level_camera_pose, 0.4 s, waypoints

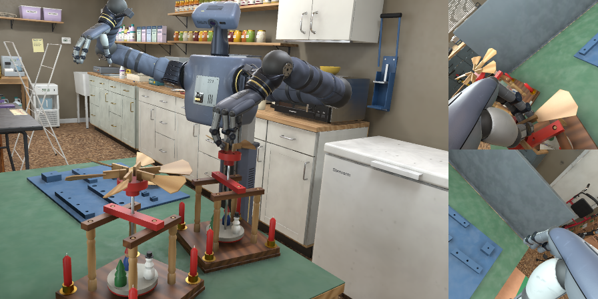R -461 54 1428, 0 100 0, -66 0 -75, 96, tips 15 -12 123, 21 106 124, 4 106 125, -13 107 122, -28 104 102. L 11 209 908, -10 100 1, 87 8 49, 2, tips 15 -37 125, 25 -54 126, 7 -55 125, -10 -43 56, -22 -42 51. Base. Camera 466, 1 24 97, 100 -5 0
R385513607500600500434500425096t500500500i500500500m500500500r500500500l500500500 L503552477490600501587508549002t500500500i500500500m500500500r500500500l500500500 B500500500

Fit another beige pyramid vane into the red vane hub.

R385514607 L503552477491600501587508549013t500505500i499492500m500495500r500502504l500501504
